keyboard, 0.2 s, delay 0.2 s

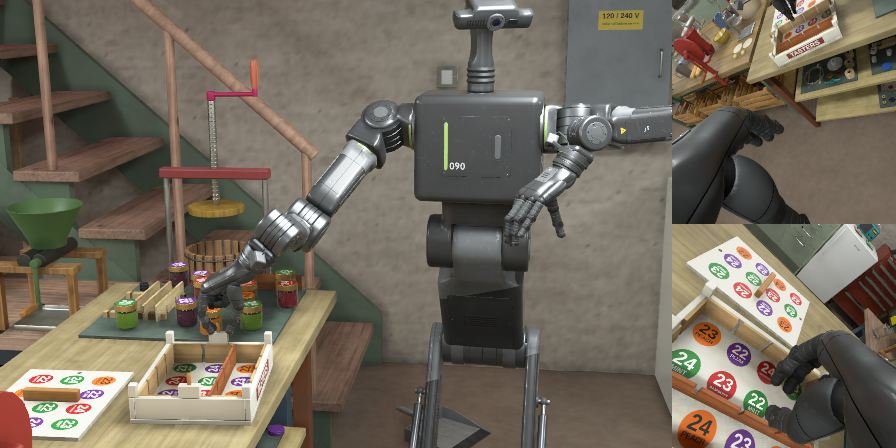R -234 605 1702, -6 100 4, -99 -6 10, 19, tips 15 30 125, 24 64 125, 6 63 125, -10 41 62, -22 39 58. L 382 449 1766, 0 100 0, 94 0 34, 96, tips 15 12 123, 21 -106 124, 4 -106 125, -13 -107 122, -28 -104 102. Base. Camera 740, 0 23 97, 100 2 0

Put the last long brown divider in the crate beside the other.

R> ring 0 -1 0
